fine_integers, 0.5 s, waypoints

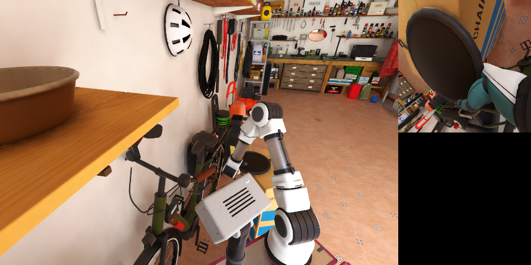R 823 -255 894, 82 -57 5, -11 -23 -97, 28, tips 15 25 124, 21 69 125, 4 69 125, -12 68 122. Camera 22 412 1666, 79 -39 -48, -45 -89 -1
82329,-25494,89362,-10724,15416,-18496,2844,1482,2530,12403,2077,6877,12514,384,6871,12530,-1221,6825,12156

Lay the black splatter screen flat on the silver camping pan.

84170,-19627,89378,-8084,16867,-20740,2866,1478,2545,12404,2079,6827,12481,360,6854,12528,-1235,6816,12106
